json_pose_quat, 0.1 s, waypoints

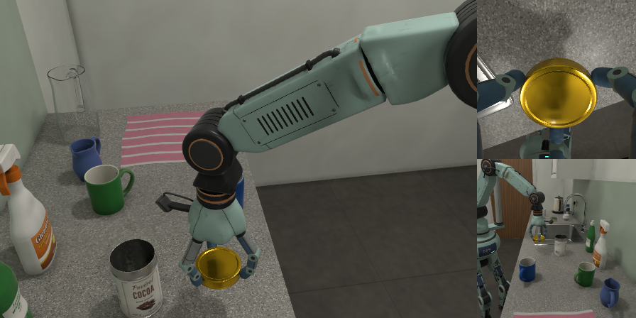R 499 154 110, 2 0 -100, -18 -98 -1, 77, tips 0 -44 146, 42 24 146, -41 24 147. Camera 165 543 672, 49 -67 -56, -81 -59 -1
{"arm": {"position": [0.499, 0.154, 0.110], "rotation": [0.003, -0.996, 0.090, -0.011], "gripper": 0.077, "thumb": [0.000, -0.044, 0.146], "index": [0.042, 0.024, 0.146], "middle": [-0.041, 0.024, 0.147]}}

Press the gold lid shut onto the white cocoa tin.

{"arm": {"position": [0.552, 0.190, 0.161], "rotation": [-0.009, -0.999, -0.047, 0.023], "gripper": 0.062, "thumb": [0.000, -0.011, 0.135], "index": [-0.002, -0.001, 0.127], "middle": [0.002, -0.002, 0.127]}}
